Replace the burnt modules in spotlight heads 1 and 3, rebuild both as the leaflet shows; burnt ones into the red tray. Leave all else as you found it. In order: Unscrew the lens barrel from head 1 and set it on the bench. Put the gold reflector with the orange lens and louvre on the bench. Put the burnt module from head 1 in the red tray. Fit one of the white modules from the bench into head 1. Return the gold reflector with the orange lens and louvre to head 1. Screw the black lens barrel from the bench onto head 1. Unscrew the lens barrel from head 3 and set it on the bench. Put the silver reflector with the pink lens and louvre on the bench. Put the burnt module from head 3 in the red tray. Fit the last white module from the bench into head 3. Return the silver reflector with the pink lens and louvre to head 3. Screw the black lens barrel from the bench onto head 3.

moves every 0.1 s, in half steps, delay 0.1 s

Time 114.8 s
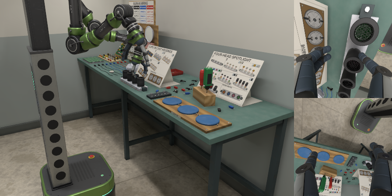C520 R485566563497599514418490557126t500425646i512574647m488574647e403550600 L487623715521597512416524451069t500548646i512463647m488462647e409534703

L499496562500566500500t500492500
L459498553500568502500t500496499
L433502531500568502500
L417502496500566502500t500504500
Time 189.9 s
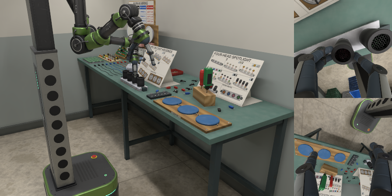C520 R491566564497599514417490555126t500425646i512574647m488574647e410550600 L474625717500600502505502400047t500533645i512468646m488469646e396543705

L499498502506502501500t500488497i500509498m500508498
L501494504511502502500t500496500i500503500m500503500
L497488505521500501500t500501500i500499500m500499500
L493482506529500499500t500502500i500498500m500498500
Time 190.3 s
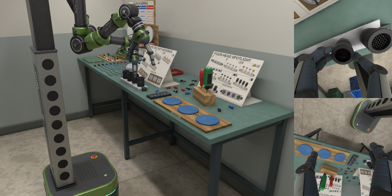C520 R491566564497599514417490555126t500425646i512574647m488574647e410550600 L474625717500600503504503400048t500533645i512468646m488469646e396543705

L480480509531500501500t500502500i500496500m500496500
L469482516529498501500t500502500i500495500m500495500
L455488534519490502500m500495500
L448494550511482502500
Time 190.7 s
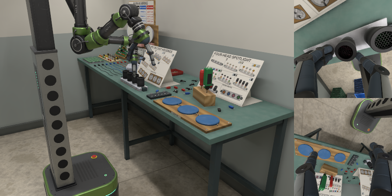C520 R491566564497599514417490555126t500425646i512574647m488574647e410550600 L473623718499599517504517402056t500539646i512465647m488466646e391545702

L459496570504474499500
L482498580502470500500t500493500
L519498578501468498500t500492499
L552498561501468498500t500492499
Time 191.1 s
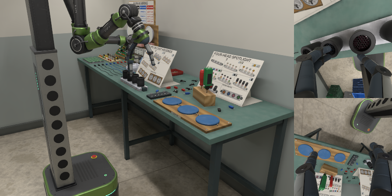C520 R491565564497599514417490555126t500425646i512574647m488574647e410550600 L465622727496597523514523404064t500544646i512463647m488463646e386547702

L574498525501466498500
L573502486502466500500
L556500451502468500500t500503501
L530500429500468500500t500505501
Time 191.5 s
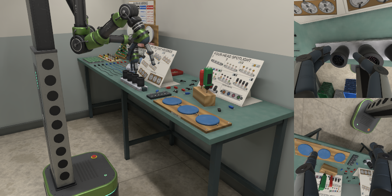C520 R491565565497599513417490555126t500425646i512574647m488574647e410550600 L472622735493597522529523407054t500533644i512463647m488462646e394543706

L495500419500470500500t500507501
L464500420498470500500t500508501
L433502434498470500500t500507501
L416502459498470500500
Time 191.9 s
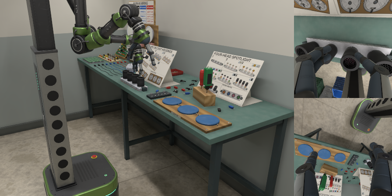C520 R491566564497599514417490555126t500425646i512574647m488574647e410550600 L478622723489597521547524415061t500541645i512463647m488462646e394544702

L412502493500470500500t500497500
L419502522500470500500t500494500
L439502552500470500500t500492500
L466502572500468500500t500490500
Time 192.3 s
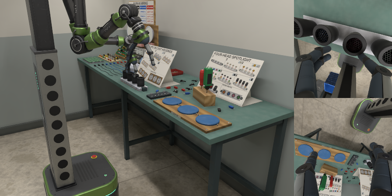C520 R491566564497599514417490555126t500425646i512574647m488574647e410550600 L465622718486597519560523424067t500547646i512463647m488462646e380548698

L505500579502468500500t500489500
L542500570502466500500
L564502536500466502500
L573502503500468500500t500503500
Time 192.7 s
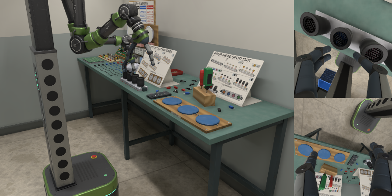C520 R490565564497599514417490555126t500425646i512574647m488574647e410550600 L460622728483597516570523433054t500534645i512463647m488462646e380548700

L565500464502468500500t500505500
L548498437502468500500t500507500
L519498419500468500500t500509500
L488500410498470500500t500508500
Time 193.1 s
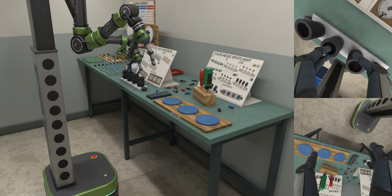C520 R491566565497599513417490555126t500425646i512574647m488574647e410550600 L473622728480597513582524449054t500534645i512463647m488462646e389546702

L454502421498472500500t500503500
L432502440500472500500
L419502472500470500500t500497500
L416502502498470500500t500494500
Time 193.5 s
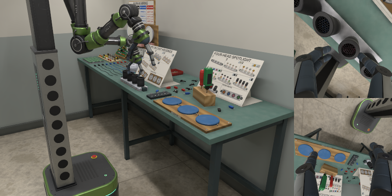C520 R491566564497599514417490555126t500425646i512574647m488574647e410550600 L470622715478597510590524463066t500546645i512463647m488462646e383548698

L428504536498468500500t500491500
L450502564500468502500t500488500
L491500580502466500500t500490500
L527500576502466500500
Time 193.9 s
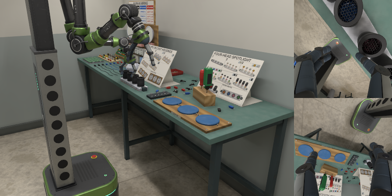C520 R491566563497599514417490555126t500425646i512574647m488574647e410550599 L458622716477597505594524476057t500537645i512463647m488462646e372549696

L555502557500466502500
L574502533502466500500t500504501
L577500496501468498500t500505501
L572500464502470491500t500505500
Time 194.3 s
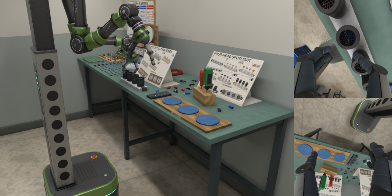C520 R491565565497599513417490555126t500425646i512574647m488574647e410550600 L464623727476597501597524494055t500534645i512463647m488462646e380548699

L549504447502480481500t500503500
L526512446501488471500
L508516463501496469500
L499516480501498471500
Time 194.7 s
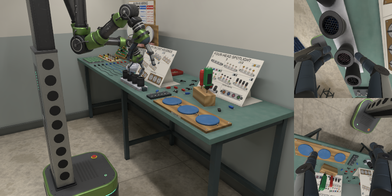C520 R491566564497599514417490555126t500425646i512574647m488574647e410550600 L474623721481598499598519507059t500539645i512463647m488462646e384547699

L497512495501500479500
hold
L498502500
hold
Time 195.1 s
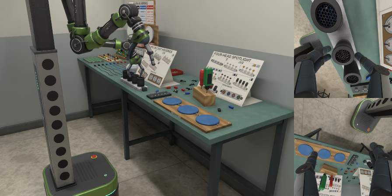C520 R491565564497599514417490555126t500425646i512574647m488574647e410550600 L474626718496600500600504508059t500539646i512463647m488462646e377549697

hold
hold
hold
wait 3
L498498500500506500500t500492500i500508500m500508500
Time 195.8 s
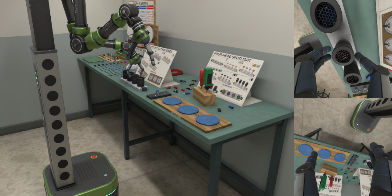C520 R491566564497599514417490555126t500425646i512574647m488574647e410550600 L474626718497600500600503508059t500539646i512463647m488462646e377549697

L498498500500512500500t500498500i500502500m500502500
L496498501500526500500t500490498i500507499m500507499
L496500501500538500500t500500499i500505500m500505500
L496500501500556500500
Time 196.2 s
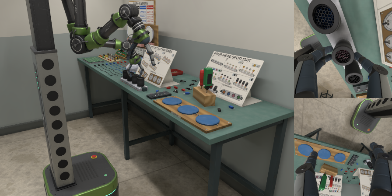C520 R491566564497599514417490555126t500425646i512574647m488574647e410550600 L474626718497600500600503502051t500535645i512467646m488467646e377549697

L496500499500566500500t500496500i500501500m500501500
L498498499500568500500t500486498i500506499m500506499
L500498498500562498500t500477495i500512497m500512497
L498498499498556500500t500476493i500514496m500515496
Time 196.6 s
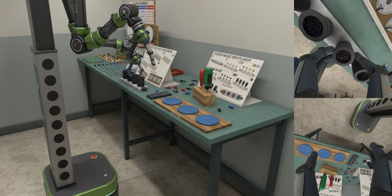C520 R491566564497599514417490555126t500425646i512574647m488574647e410550600 L474626718497600502594503466048t500535645i512470646m488469646e379548698

L496498499498554500500t500476493i500516496m500517496
L494498499498552500500
L494498499500552500500t500477494
L494498499500552500500
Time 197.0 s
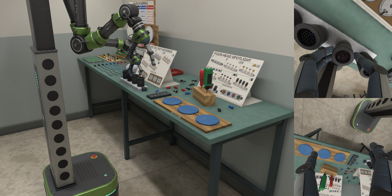C520 R491566564497599514417490555126t500425646i512574647m488574647e410550600 L475626718498600502580503440046t500533645i512471646m488469646e382548700

L494498499500552500500
L494498499500544500500
L494498499498534500500
L498498500500492500500
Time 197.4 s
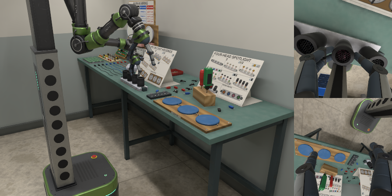C520 R491566564497599514417490555126t500425646i512574647m488574647e410550600 L475626718498600503562503422046t500533645i512470646m488470646e386547701

hold
hold
hold
hold
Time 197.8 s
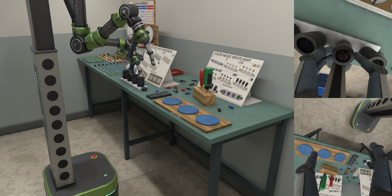C520 R491566564497599514417490555126t500425646i512574647m488574647e410550600 L475626718498600502566503425046t500533645i512470646m488470646e385547701

Lt500485497i500511498m500510498
Lt500496500i500503500m500503500
Lt500501500i500499500m500499500
Lt500502500i500498500m500498500
Lt500503500i500497500m500497500
Lt500505500i500493500m500494500
Lt500515500i500485500m500486500
Lt500520500i500479500m500479500
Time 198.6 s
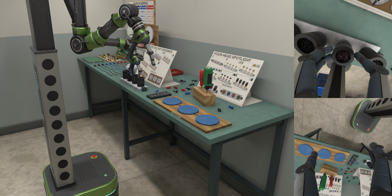C520 R491566564497599514417490555126t500425646i512574647m488574647e410550600 L475626718498600503567503425055t500538645i512466647m488466647e386547701

Lt500517500i500480500m500480500
Lt500510500i500485499
Li500484498
Lt500509499i500482497
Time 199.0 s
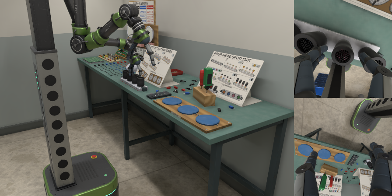C520 R491566564497599514417490555126t500425646i512574647m488574647e410550600 L475626718498600503567503425085t500552646i512455648m488445647e386547701

Lt500510499i500479497
Lt500512498i500477496
Lt500513498i500474496
Lt500514498i500472495
Lt500515497i500470494
Lt500517496i500468492
Lt500518496i500466491
Lt500520495i500464490
Lt500521495i500462489
Lt500522495i500460488
Lt500524494i500458486
Lt500525494i500456486
Lt500526493i500454484
Lt500528493i500452483
Lt500529492i500450482
Lt500530492i500449481
Lt500531491
Lt500532490i500448480
Lt500533489
Lt500535489i500447480
Lt500536488
hold
Lt500537487
hold
hold
Lt500538487
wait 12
L496494501
L496472501
L494444499
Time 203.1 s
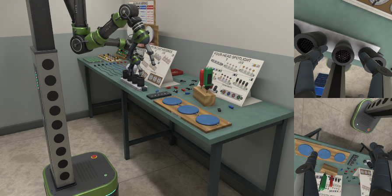C520 R491566564497599514417490555126t500425646i512574647m488574647e410550600 L475626718498600503567503425088t500553647i512454649m488442647e385547701

L485408497
L467384492
L434390483495500497500t500516493i500486493
L411398482t500481507i500526511
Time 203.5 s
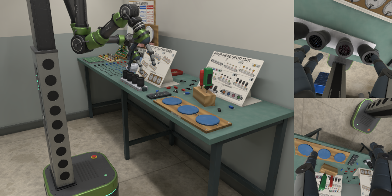C520 R491565564497599514417490555126t500425646i512574647m488574647e410550600 L473615718498600503567504426126t500585637i512409635m488442647e381548700

L395406482497500497500t500474509i500530511
L388410480498500499500t500478507i500524508
L386414480498500499500i500513503
L392420481
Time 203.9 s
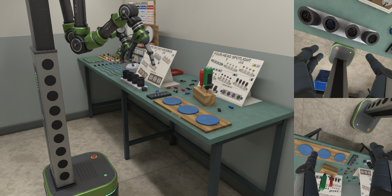C520 R491566564497599514417490555126t500425646i512574647m488574647e410550600 L458600715500600502567501426108t500564644i512436645m488442647e367550695

L409434483498500499500
L433450487t500499500
L461470493
hold
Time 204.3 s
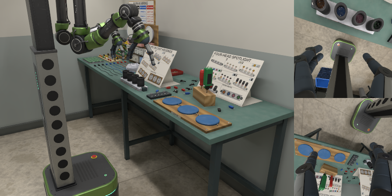C520 R491565564497599514417490555126t500425646i512574647m488574647e410550600 L444590712501600501567500426101t500560645i512441646m488442647e354549689

hold
hold
hold
hold
